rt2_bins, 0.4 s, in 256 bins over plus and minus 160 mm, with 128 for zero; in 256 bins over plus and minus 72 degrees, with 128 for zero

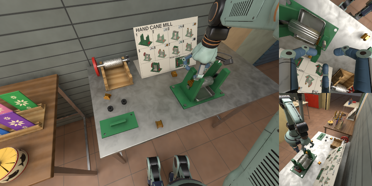R 448 -70 189, -2 1 -100, -26 97 1, 48, tips 0 -32 132, 28 15 133, -28 16 132. Base. Camera 63 206 593, 57 -3 -82, -5 -100 0

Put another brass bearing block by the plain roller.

0 97 188 112 128 128 126 169 128 128 128 128 128 128 128 128 128 128 128 128
